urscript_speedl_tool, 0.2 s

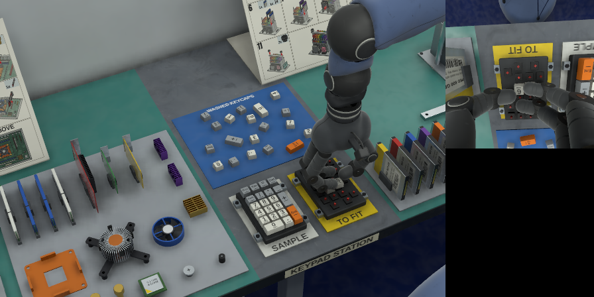R 182 1078 961, 0 100 0, -95 0 -31, 5, tips 0 -18 160, 15 15 160, -15 5 159. Camera 1964, -2 72 70, 100 3 0

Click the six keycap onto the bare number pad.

speedl(in_tool([0.000, 0.001, -0.006, 0.00, 0.00, 0.00]), a=5)
rq_move(241)
set_thumb([0.000, -0.016, 0.002])
set_index([0.000, 0.019, 0.000])
set_middle([0.000, 0.014, 0.001])
